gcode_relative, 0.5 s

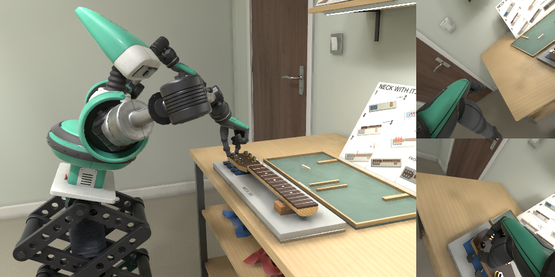R 470 -95 70, 0 -1 -100, 88 48 -1, 12, tips 15 27 125, 15 66 126, 7 44 74, -10 40 65, -22 40 59. L 403 230 224, 0 0 -100, -100 0 0, 96, tips 15 12 123, 21 -106 124, 4 -106 125, -13 -107 122, -28 -104 102. Base. Camera 87 -1277 432, 24 94 -25, 97 -26 -5

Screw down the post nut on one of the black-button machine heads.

T1 G91 G1 X-0.4 Y1.7 Z0.1 A-0.1 B0.1 C49.0 S11.9
T1 M100 (little) 0.1 -1.3 1.5
